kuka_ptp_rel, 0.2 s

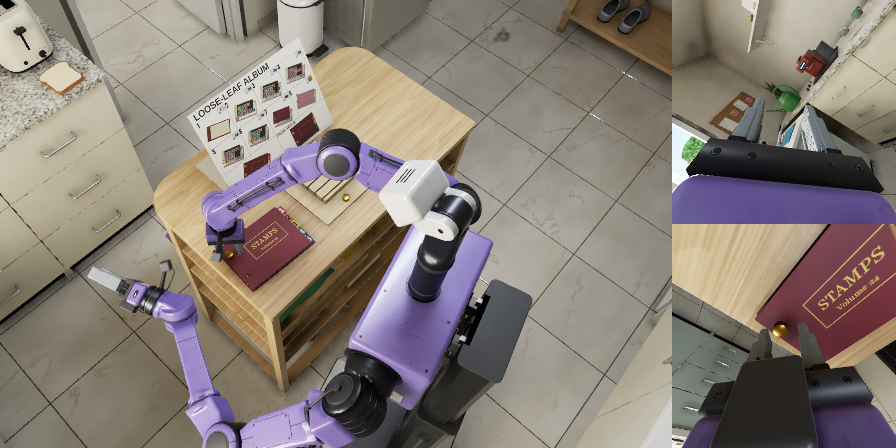R joints 115 -9 29 67 -11 -62 111, 568 -21 59, 0 0 -100, -83 -55 0, 40. L joints 49 39 118 86 146 -55 -131, 738 239 210, 98 10 20, 22 -30 -93, 52. Torso joints 795. Base. Camera 19 495 1453, 21 -45 -87, -88 -47 3

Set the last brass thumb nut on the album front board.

R: PTP_REL {A1 5.55, A2 5.47, A3 1.64, A4 9.20, A5 -3.75, A6 1.50, A7 -6.42}
L: GRIP(52.0)
